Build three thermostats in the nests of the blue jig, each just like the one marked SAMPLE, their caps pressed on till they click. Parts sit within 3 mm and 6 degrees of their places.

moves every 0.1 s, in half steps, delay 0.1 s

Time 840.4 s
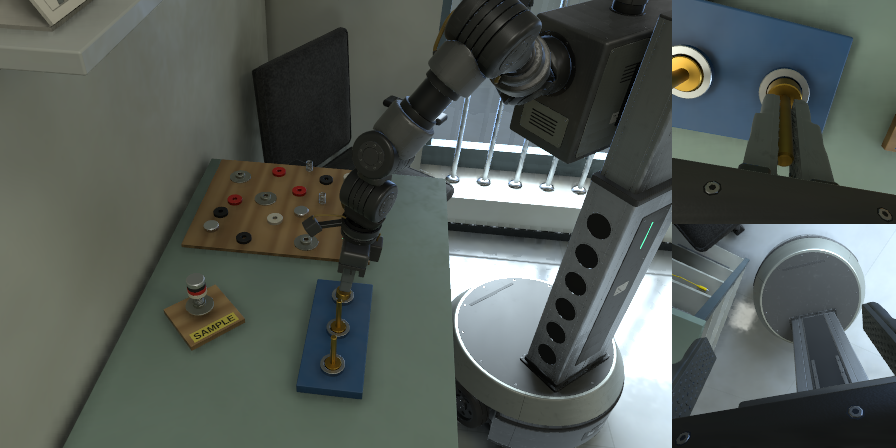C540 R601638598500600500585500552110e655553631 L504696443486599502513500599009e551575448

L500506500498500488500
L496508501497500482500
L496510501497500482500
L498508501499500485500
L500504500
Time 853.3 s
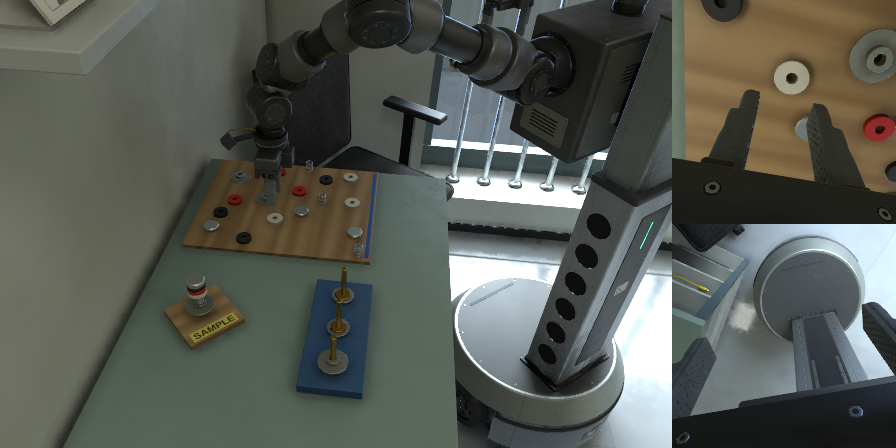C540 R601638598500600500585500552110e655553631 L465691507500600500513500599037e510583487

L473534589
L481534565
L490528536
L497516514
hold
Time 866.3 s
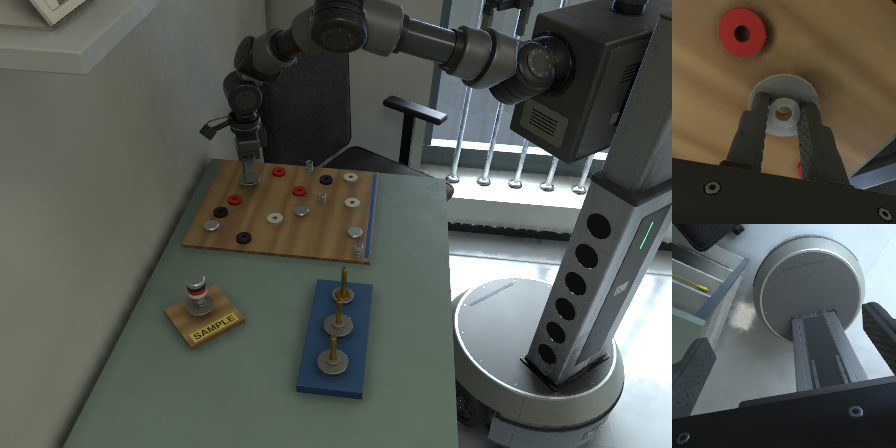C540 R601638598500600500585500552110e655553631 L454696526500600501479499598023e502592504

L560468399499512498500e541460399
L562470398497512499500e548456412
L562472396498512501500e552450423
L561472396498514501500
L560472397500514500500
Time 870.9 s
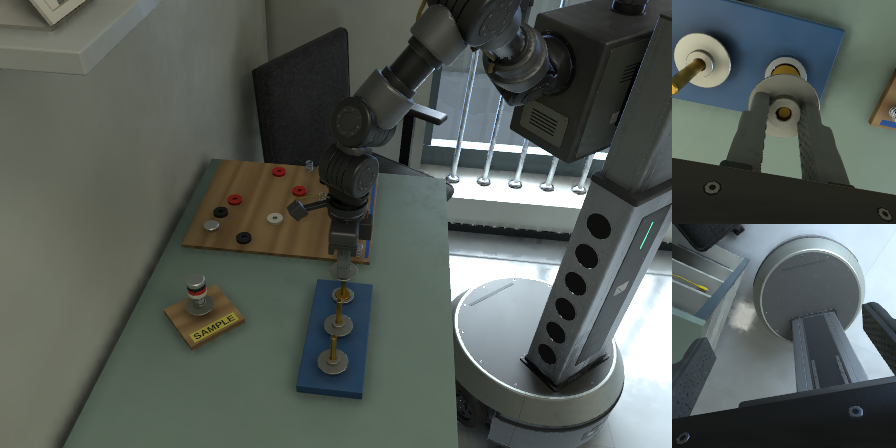C540 R601638598500600500585500552110e655552631 L503686443500600500512500599023e545568457

L501512502
L500512500
L500512500
L500512500
L500512500
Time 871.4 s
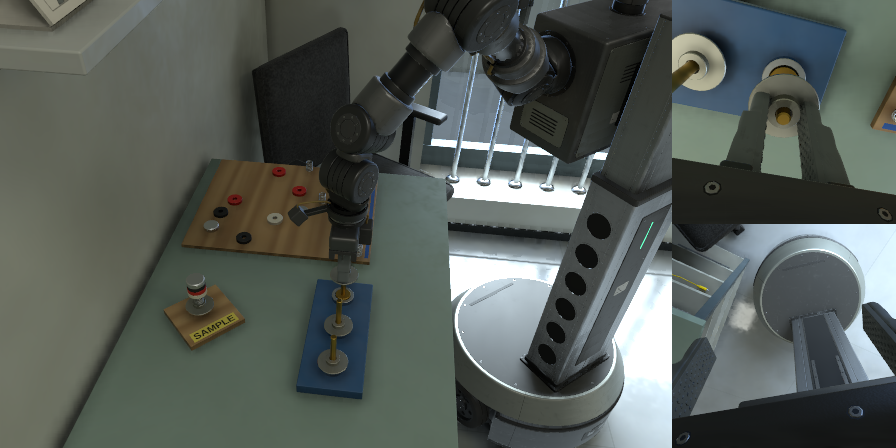C540 R601638598500600500585500552110e655552631 L503689443500600500513500599023e544570456

L500512500
L502512499
L502512499
L500512500
L501512502
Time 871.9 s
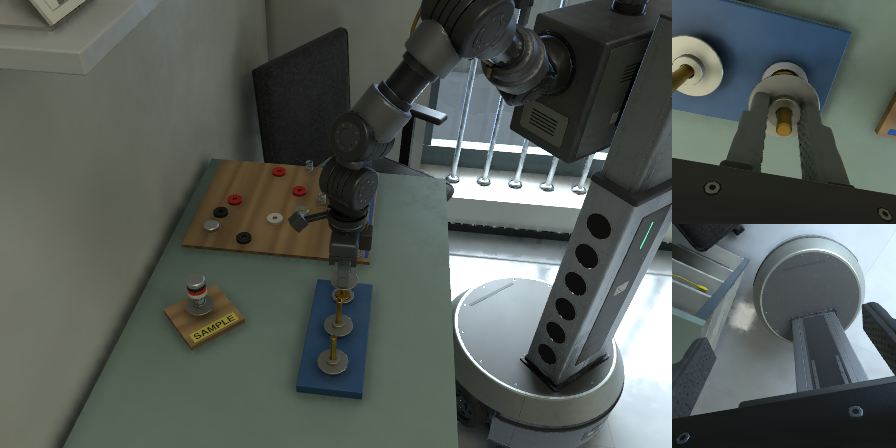C540 R601638598500600500585500552110e655552631 L503692443500600500513500599023e542572455

L501512502
L501512502
L500512500
L500512500
L502512499
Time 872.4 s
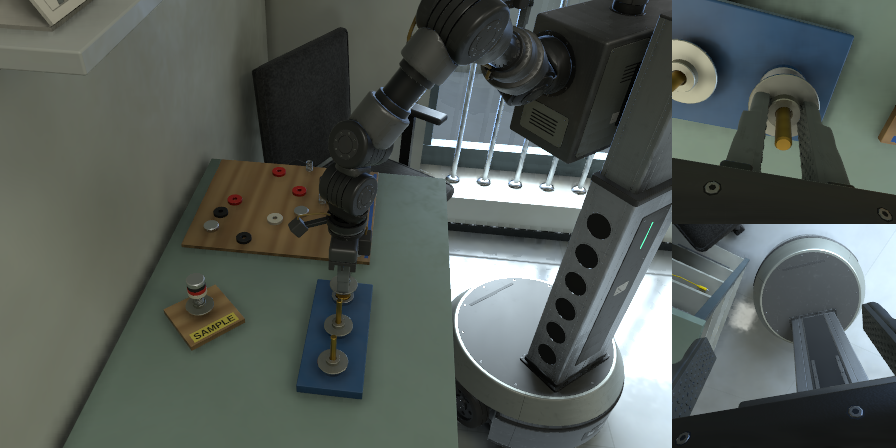C540 R601638598500600500585500552110e655552631 L503695443500600500513500599023e541574455

L502512499
L500512500
L500510500
L500512500
L500512500
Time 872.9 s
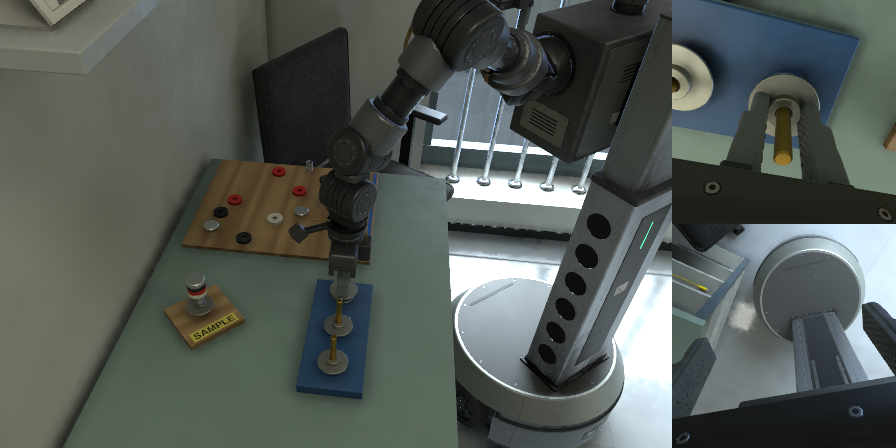C540 R601638598500600500585500552110e655552631 L503699443500600500513500599023e540577454

L500510500
L500506500
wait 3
L503500501500500500510
hold
hold
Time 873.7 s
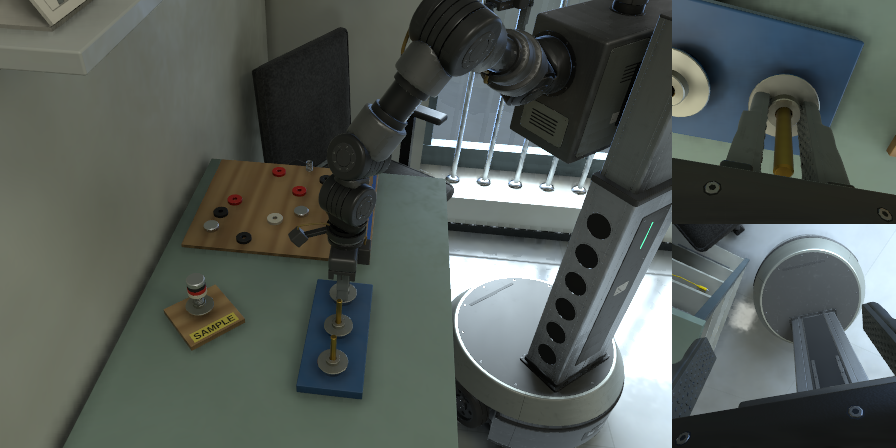C540 R601638598500600500585500552110e655552631 L503700443500600500512500599023e539578454

hold
L500498500
hold
hold
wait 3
L500486500
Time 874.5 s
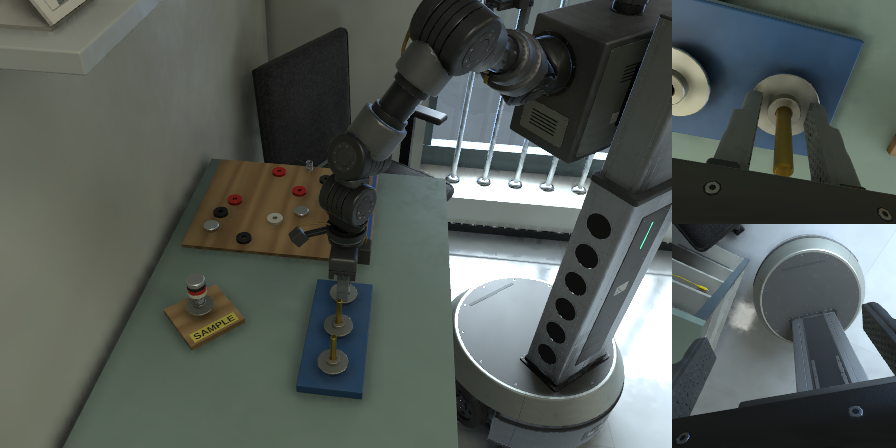C540 R601638598500600500585500552110e655552631 L503700443500600500512500599033e539578454

L500468500
L500438500
L503416503500500500497
L505416513
L510434533
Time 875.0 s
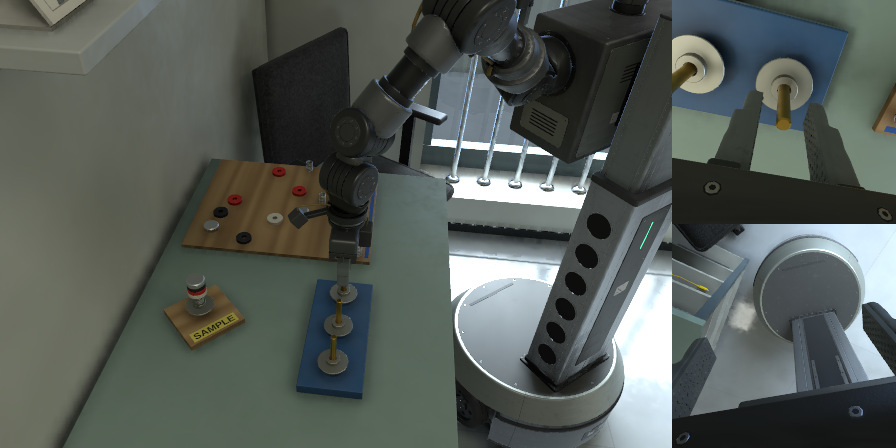C540 R601638598500600500585500552110e655552631 L504684445500600500512500599030e545567458

L517468564
L524496593
L528524609
L528540609
L527556596
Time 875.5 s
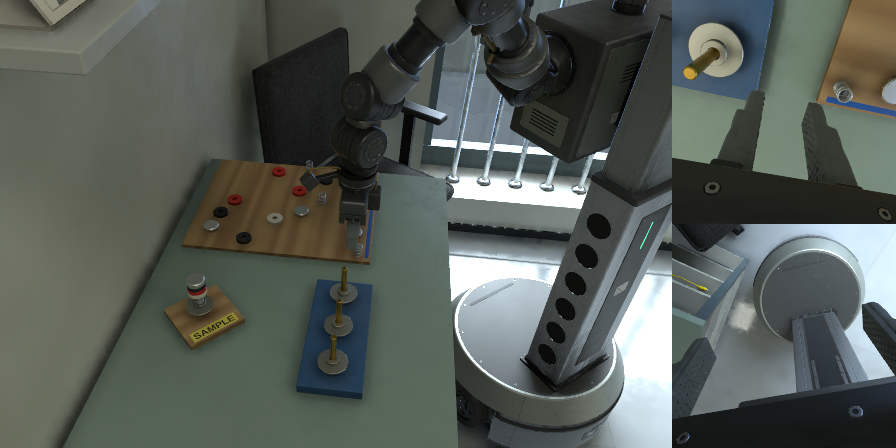C540 R601638598500600500585500552110e655552631 L509685465500600500513500599030e544563463

L521564580
L515558552
L507542525
L503522507
L501508502
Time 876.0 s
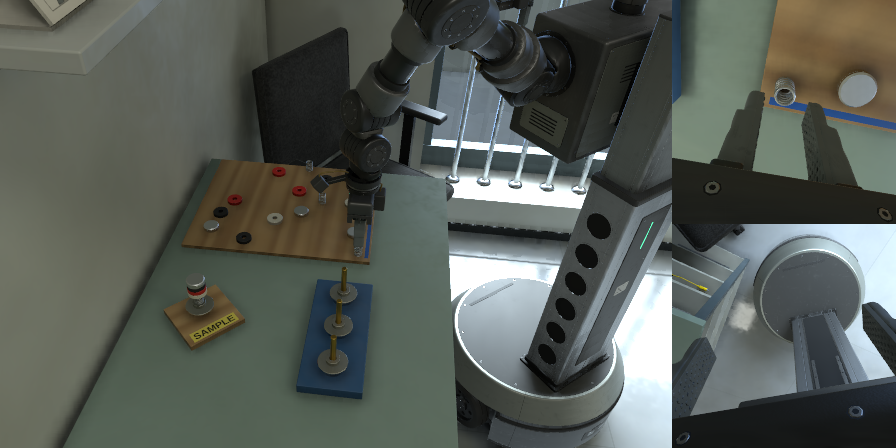C540 R601638598500600500585500552110e655552631 L512697477500600500512500599030e535571463

hold
L500500500500502500500
L500500500
hold
L500502500
L500508500
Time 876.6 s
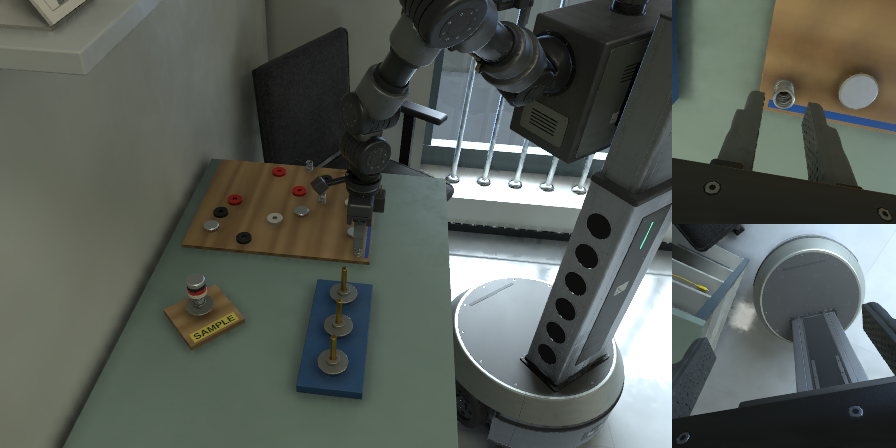C540 R601638598500600500585500552110e655552631 L512698477500600500513500599030e535571462

L500520500
L500532500
L500534500
L500528500
L500516500
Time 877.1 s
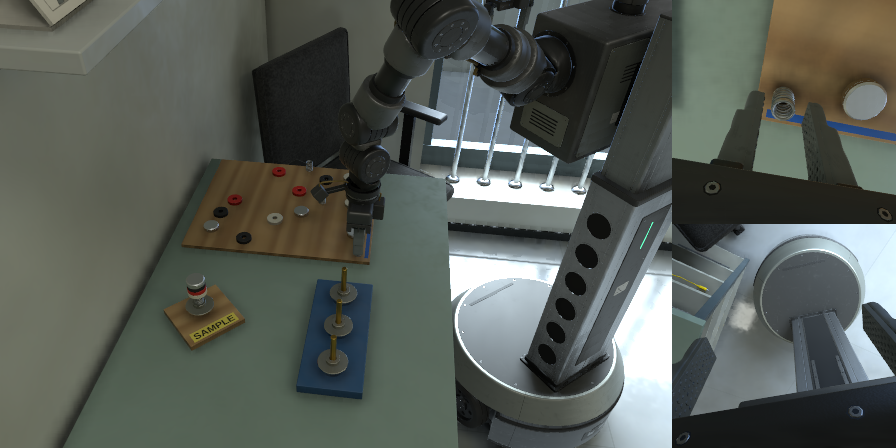C540 R601638598500600500585500552110e655552631 L512704477500600500513500599030e531577462

L500508500
hold
L500502500
hold
L500500500500500500482
hold
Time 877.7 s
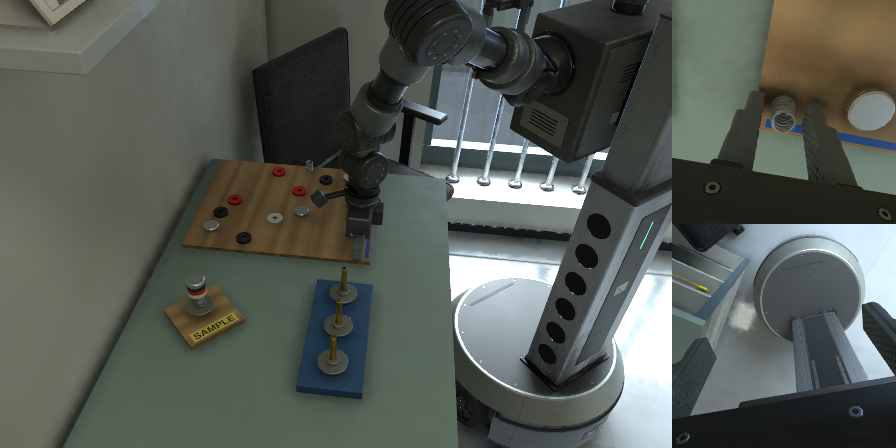C540 R601638598500600500585500552110e655552631 L512705477500600500513500599030e530578461

hold
hold
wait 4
L501486497
L498468490
L494444468
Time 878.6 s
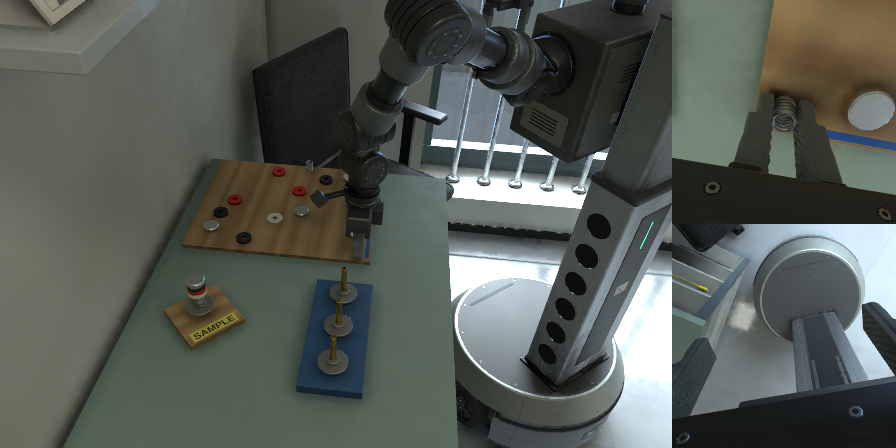C540 R601638598500600500585500552110e655552631 L512703476500600500513500599016e532575462

L490430444
L485424420
L483426408
L481434398
L480440394
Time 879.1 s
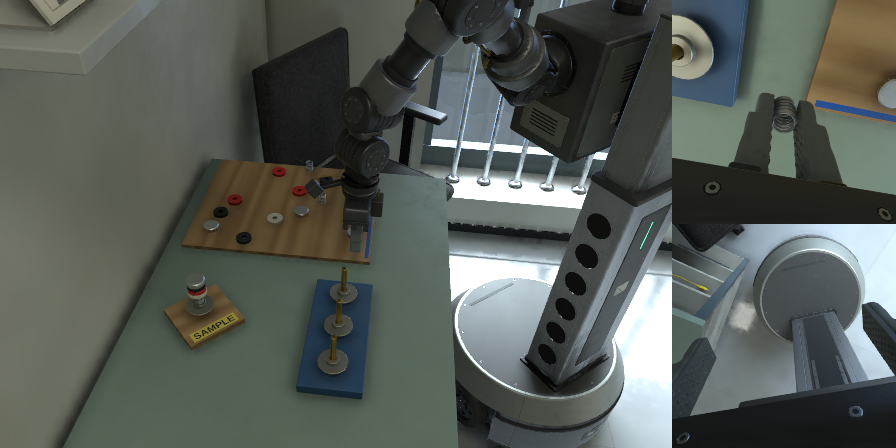C540 R601638598500600500585500552110e655553631 L508685457500600500513500599016e545563461

L478446391
L478450389
L477456387
L478460384
L477470382
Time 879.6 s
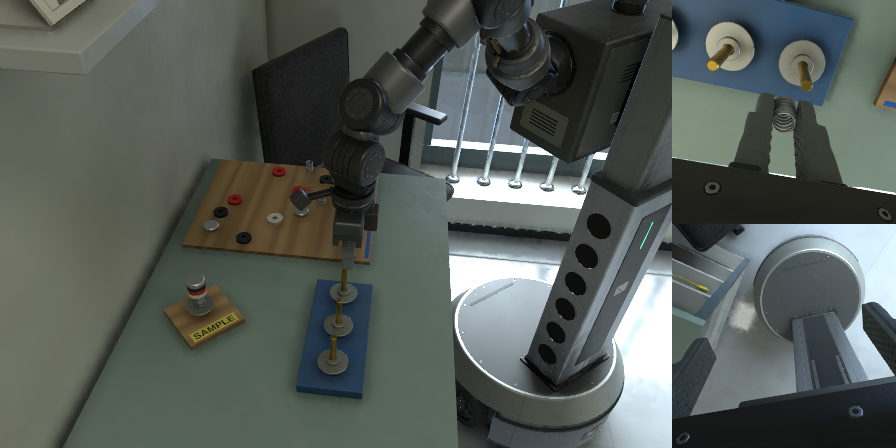C540 R601638598500600500585500552110e655553631 L503674432500600500513500599016e548564459

L477480382
L478500389
L481518403
L488532434
L494534468
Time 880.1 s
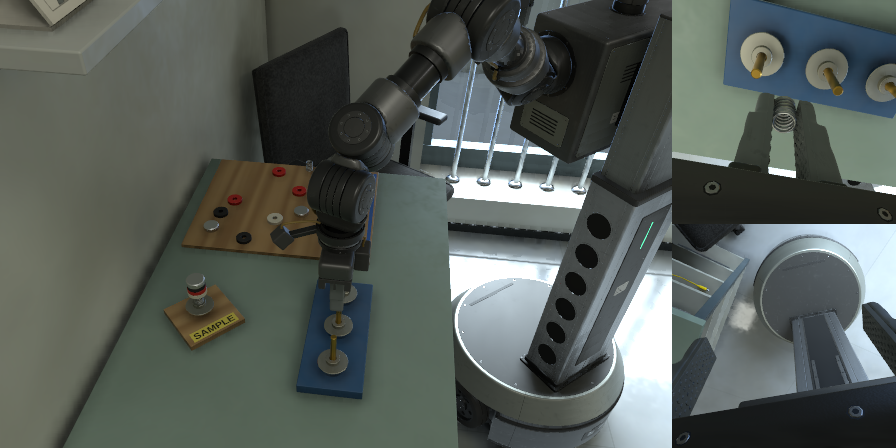C540 R601638598500600500585500552110e655553631 L499673406500600501513499599016e543577452

L499522492
hold
hold
hold
hold
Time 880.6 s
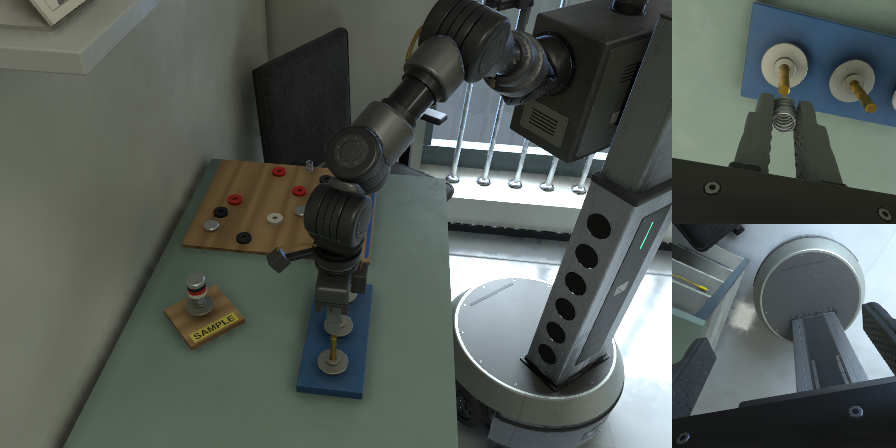C540 R601638598500600500585500552110e655552631 L498677404500600500513500599016e542579451

L500512500
L501522502
L501530502
L500528500
L500526500
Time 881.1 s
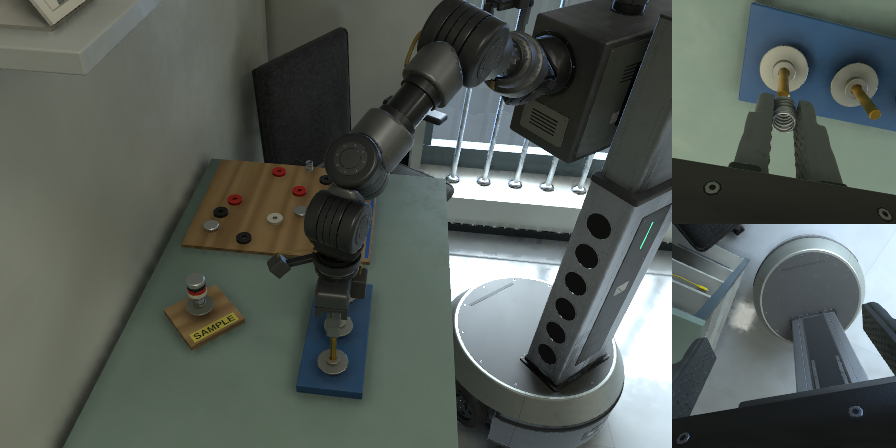C540 R601638598500600500585500552110e655552631 L498682404500600500513500599016e541582449

L500524500
L501530502
L502538499
L502546499
L500546500
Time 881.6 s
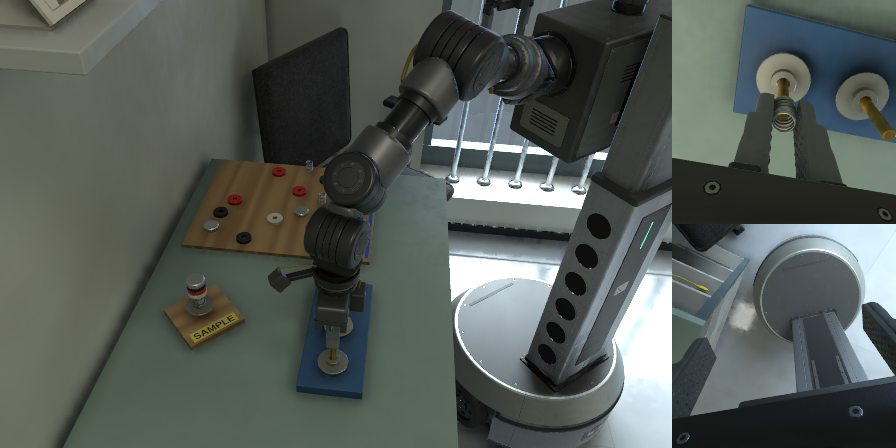C540 R601638598500600500585500552110e655552631 L498689404500600500513500599016e540587447

L500540500
L500528500
L500514500
hold
hold
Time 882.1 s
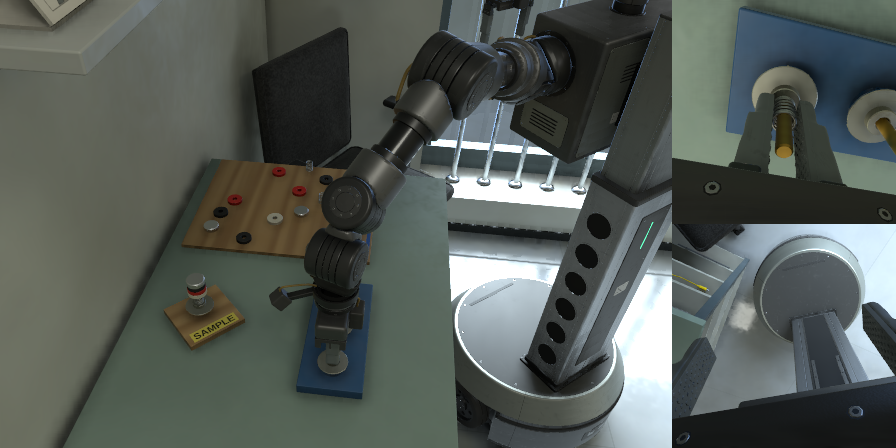C540 R601638598500600500585500552110e655552631 L498697404500600500513500599016e539592446

hold
L500500500500500500511
hold
hold
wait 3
L503486501
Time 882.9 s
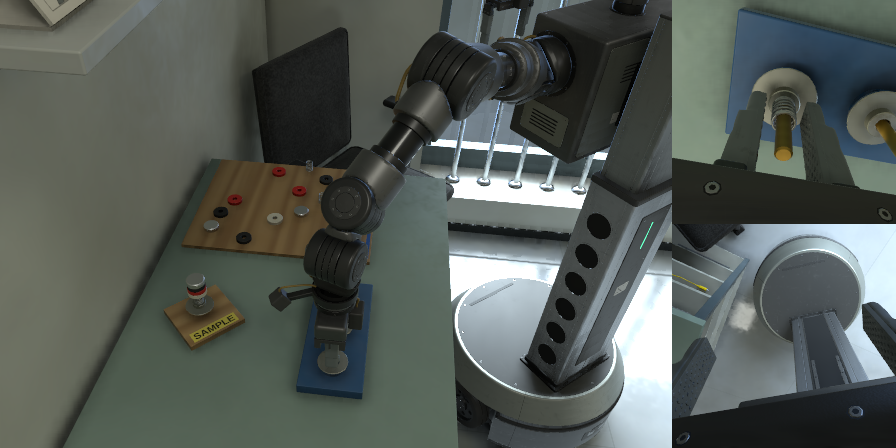C540 R601638598500600500585500552110e655552631 L498697404500600500513500599027e539592446

L503470501
L502446499
L501430502500500500504
L501430519
L499442543
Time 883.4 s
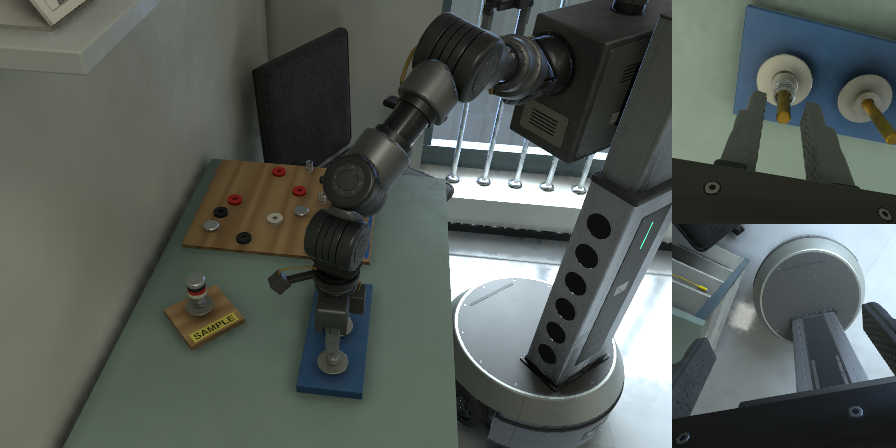C540 R601638598500600500585500552110e655552631 L498685405500600500513500599027e541583449

L498462573
L496478598
L495490613e514452525
L496498615e510462522
L496502615e505468524
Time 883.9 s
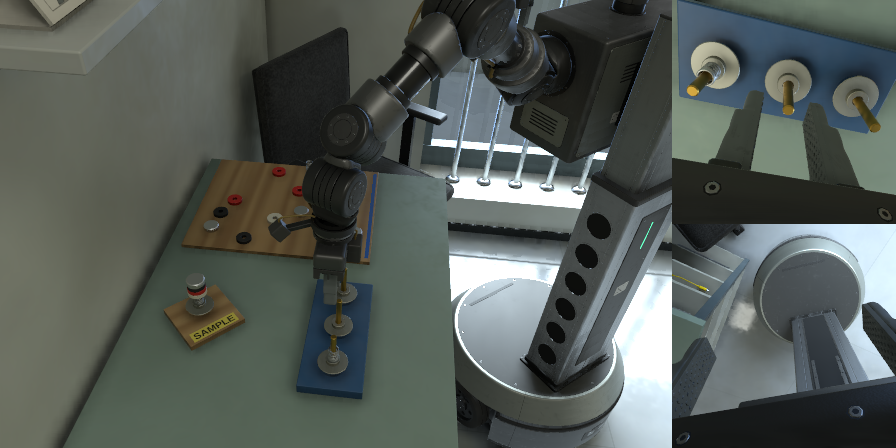C540 R601638598500600500585500552110e655552631 L497679428500600499513501599031e544570456

L498506614
L497508617
L497510617
L496512615
L496514615
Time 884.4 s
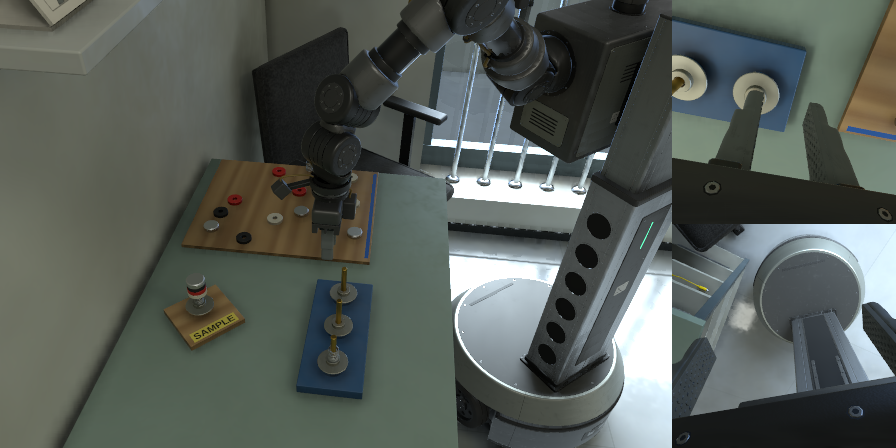C540 R601638598500600500585500552110e655552631 L496682459500600499513501599031e541565463

L496516615
L495518617
L496520615
L497520612
L496522615
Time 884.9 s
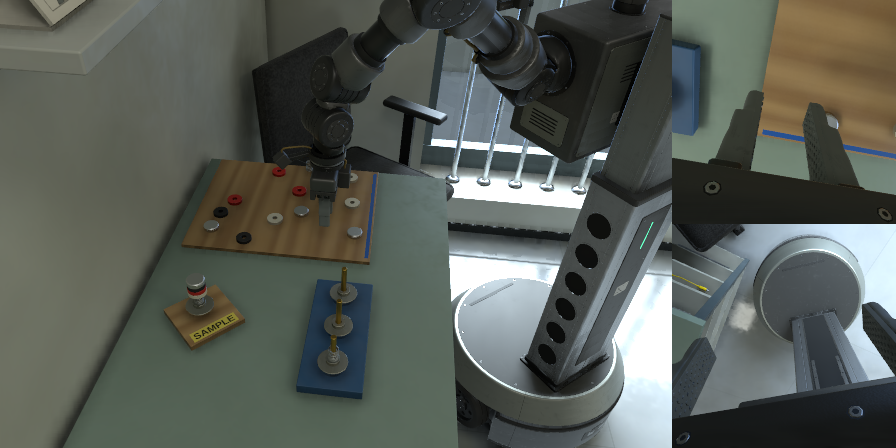C540 R601638598500600500585500552110e655552631 L494686487500600499513501599031e532567470

L495522613
L495526613
L497528612
L497532606
L496532593
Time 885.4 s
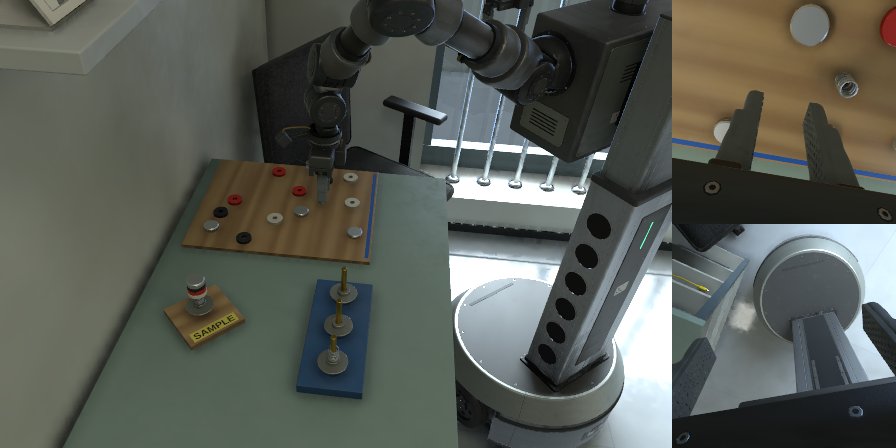C540 R601638598500600500585500552110e655552631 L493692512500600499513501599031e518576479

L498530565
L499524539
L500514517
hold
hold
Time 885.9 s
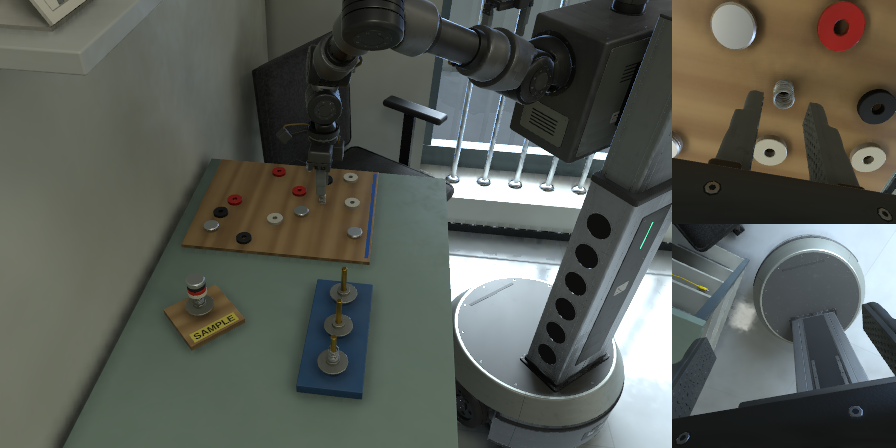C540 R601638598500600500585500552110e655552631 L493697521500600500513500599031e512582483

hold
L500506500
L500514500
L500528500
L499534498
L499532498
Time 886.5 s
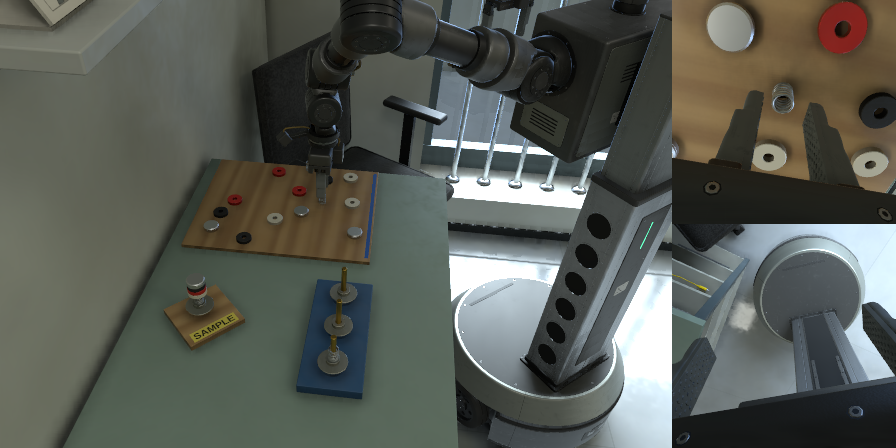C540 R601638598500600500585500552110e655552631 L493702521500600500513500599031e510586483

L500522500
L501512502
L503506501
hold
hold
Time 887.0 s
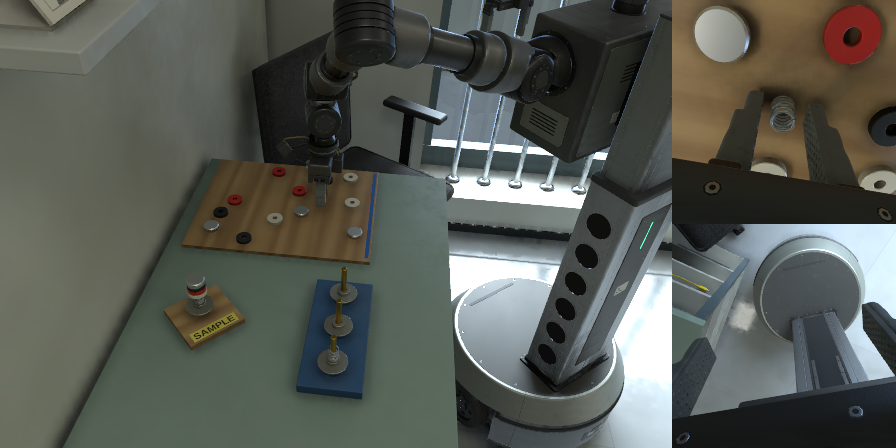C540 R601638598500600500585500552110e655552631 L493705521500600500513500599031e509589483

hold
L500500500500498500481
hold
hold
hold
hold
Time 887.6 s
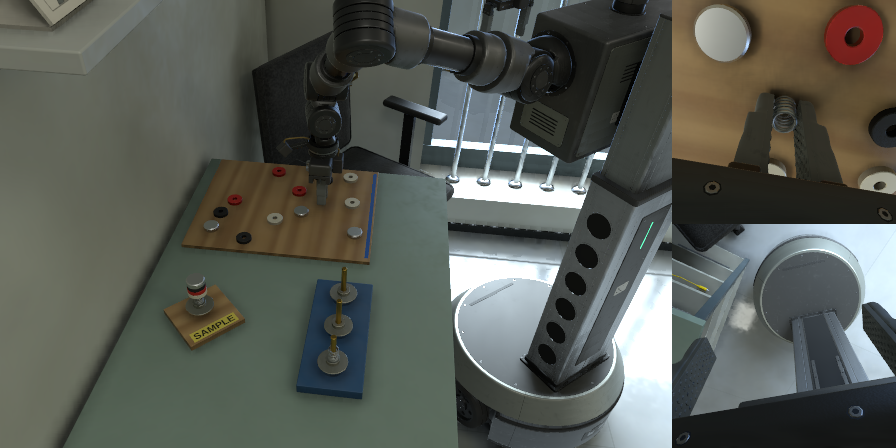C540 R601638598500600500585500552110e655552631 L493705521500600500512500599016e509590483

hold
L500498500500500500495
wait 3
L502490493
L501480480
L503468456e529452487
L506462431
L508456412
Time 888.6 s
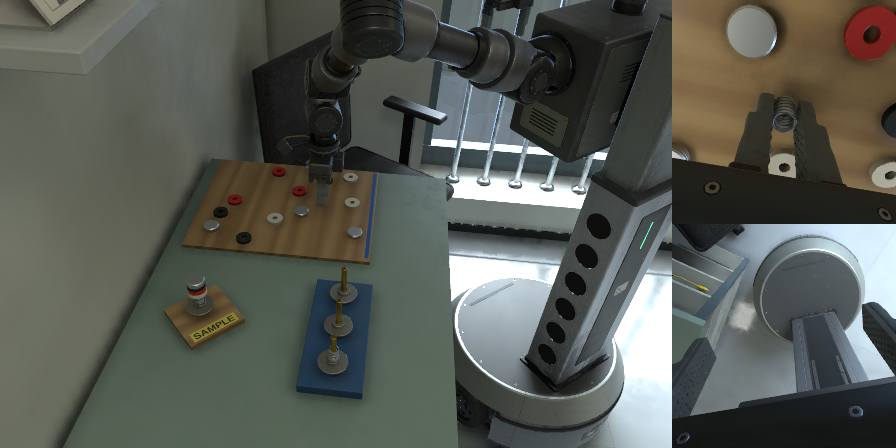C540 R601638598500600500585500552110e655552631 L493699511500600500512500599016e514581481

L509458398
L509460392
L508464390
L507466393
L509468392
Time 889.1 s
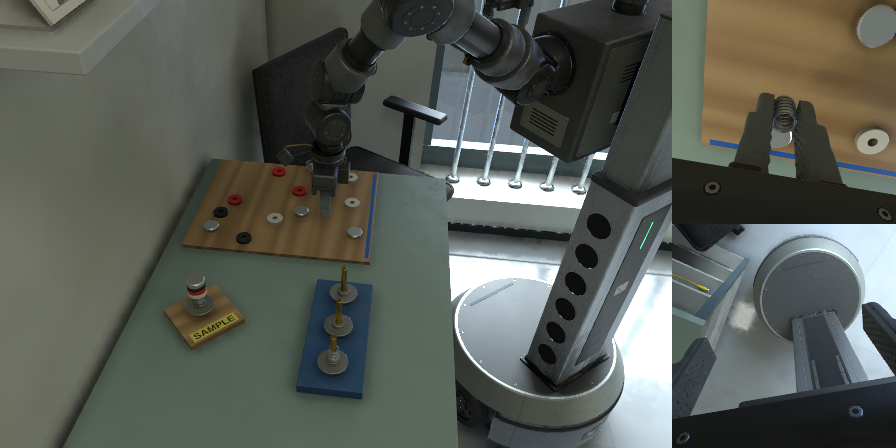C540 R601638598500600500585500552110e655552631 L495690485500600500512500599016e529569471

L508468390
L508468390
L508470390
L508472390
L507472388
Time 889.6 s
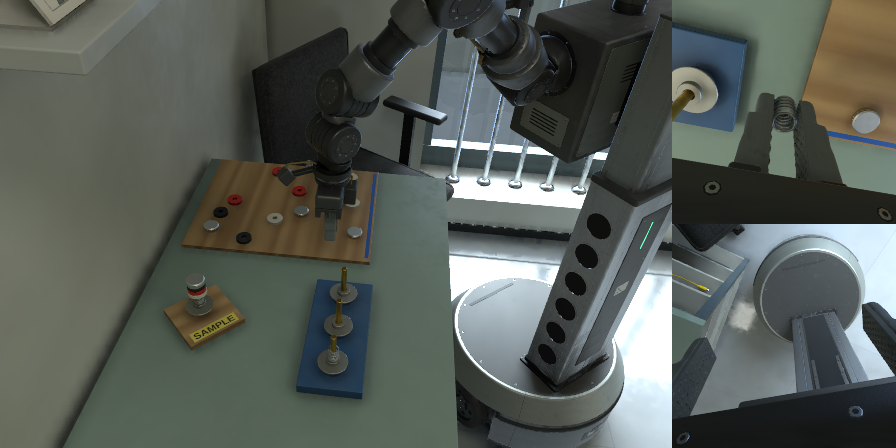C540 R601638598500600500585500552110e655552631 L498683458500600500512500599016e540564465

L508474390
L507476388
L507478388
L508480397
L508486407
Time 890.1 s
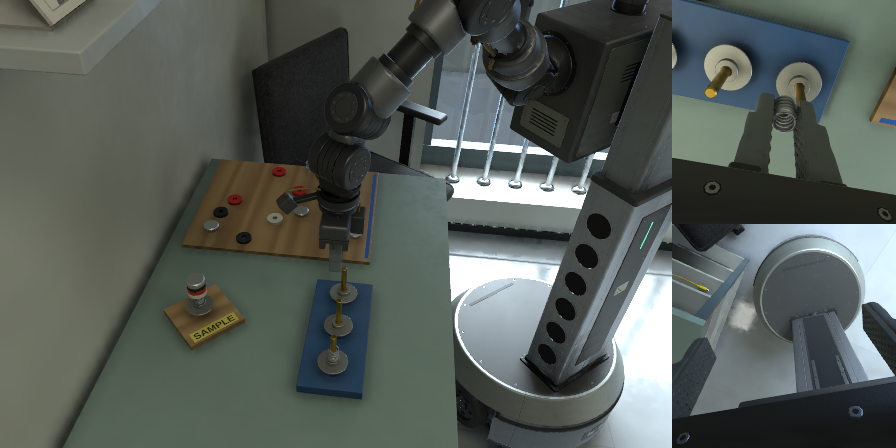C540 R601638598500600500585500552110e655552631 L500677431500600500512500599016e545566459

L506494431
L504502458
L502504482
L500502494
hold
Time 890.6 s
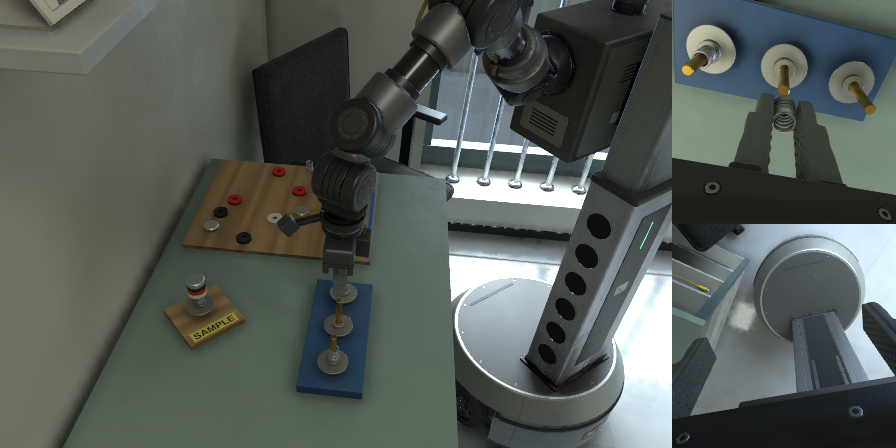C540 R601638598500600500585500552110e655552631 L500677423500600500512500599016e545569456

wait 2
L500510500
L500522500
L501530502
L500530500
L500526500
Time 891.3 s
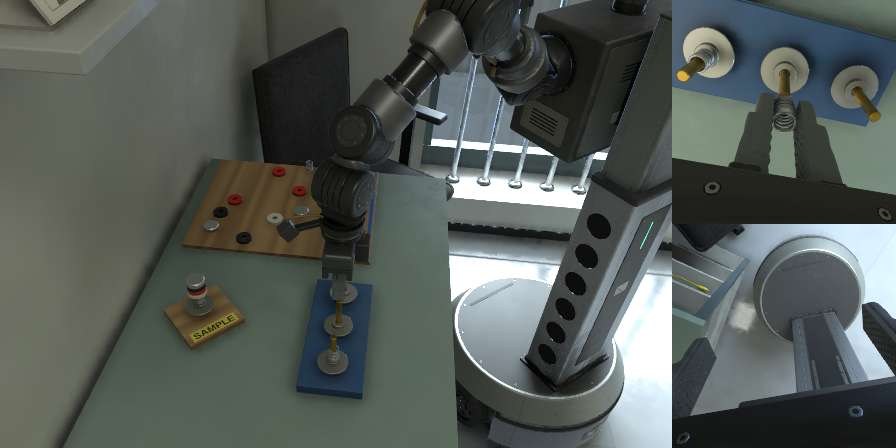C540 R601638598500600500585500552110e655552631 L500682423500600500512500599016e544572455

L500524500
L501530502
L500540500
L500546500
L500546500
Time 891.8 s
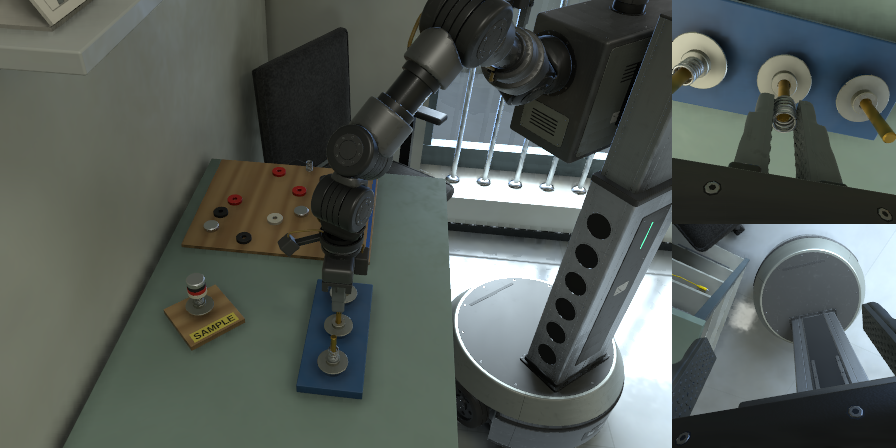C540 R601638598500600500585500552110e655552631 L500690423500600500512500599016e541577452

L502538499
L503528501
L501514502
L500506500
L500500500
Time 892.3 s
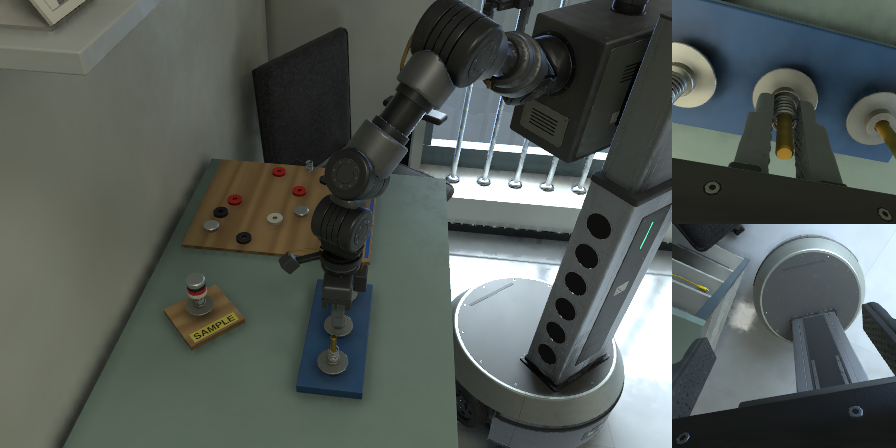C540 R601638598500600500585500552110e655552631 L500697423500600500512500599016e539581451

hold
hold
L501500502500500500511
hold
hold
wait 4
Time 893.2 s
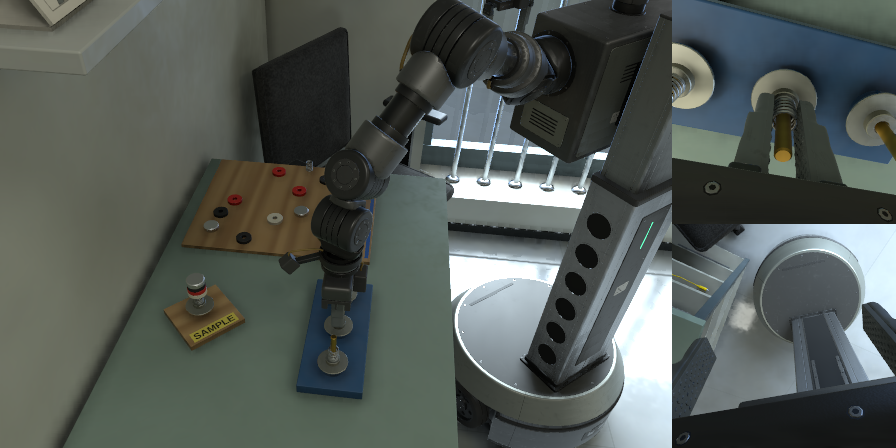C540 R601638598500600500585500552110e655552631 L500697423500600500512500599026e539581451

hold
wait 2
L502486499
L502470499
L502444499
L499428503500500500504
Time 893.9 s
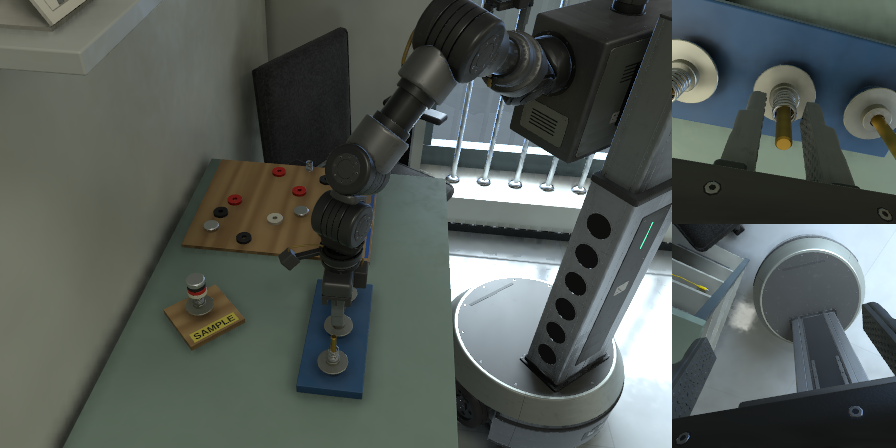C540 R601638598500600500585500552110e655552631 L501692423500600500512500599027e541578452

L497430520
L495446544
L492466576
L488478599
L488490616
